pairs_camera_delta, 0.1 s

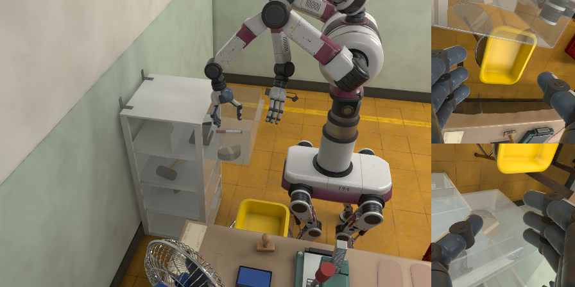R 254 -112 1771, -24 97 10, 6 11 -99, 42, tips 0 -30 145, 23 29 147, 0 29 147, -23 29 147. L 55 -104 1644, 26 83 49, 96 -20 -17, 73, tips 0 46 145, 23 -44 147, 0 -44 147, -23 -44 147. Camera 1882, -2 -78 -63

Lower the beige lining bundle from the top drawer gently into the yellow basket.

R: position x=-4 y=+9 z=+12 rotation rx=-1.1 ry=-0.6 rz=+7.1 grip=+1 thumb thumb_x=+0 thumb_y=+0 thumb_z=+0 index index_x=+0 index_y=+0 index_z=+0 middle middle_x=+0 middle_y=+0 middle_z=+0 ring ring_x=+0 ring_y=+0 ring_z=+0 | L: position x=+9 y=-16 z=+23 rotation rx=+3.0 ry=+6.3 rz=+6.5 grip=+1 thumb thumb_x=+0 thumb_y=+0 thumb_z=+0 index index_x=+0 index_y=+0 index_z=-1 middle middle_x=+0 middle_y=+0 middle_z=-1 ring ring_x=+0 ring_y=+0 ring_z=-1
